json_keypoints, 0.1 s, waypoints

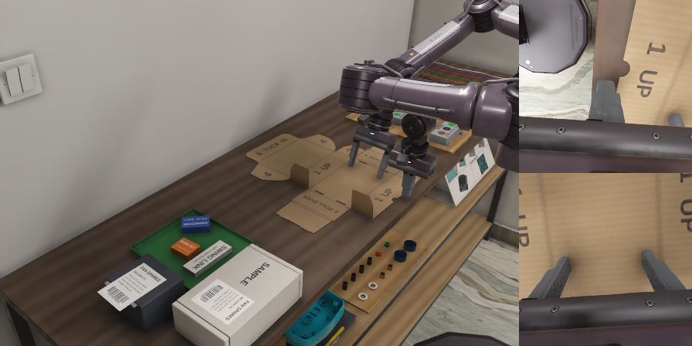R 496 -68 17, 3 35 -94, 100 -8 0, 88. L 343 -14 25, 0 0 -100, 100 -2 0, 0. Base. Camera -77 1151 823, 53 -66 -53, -79 -62 -1
{"right": {"points": [492.5, -110.1, 129.6, 442.2, -63.8, 17.3, 549.6, -72.4, 17.3]}, "left": {"points": [342.1, -13.6, 145.1, 352.6, -13.8, 25.1, 332.7, -13.4, 25.0]}, "base": [0.0, 0.0, 0.000]}

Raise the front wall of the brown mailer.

{"right": {"points": [492.2, -109.2, 116.5, 441.2, -63.7, 4.1, 548.8, -72.6, 3.6]}, "left": {"points": [342.3, -13.6, 130.5, 352.8, -14.1, 10.5, 332.7, -13.7, 10.4]}, "base": [0.3, -0.4, 0.000]}
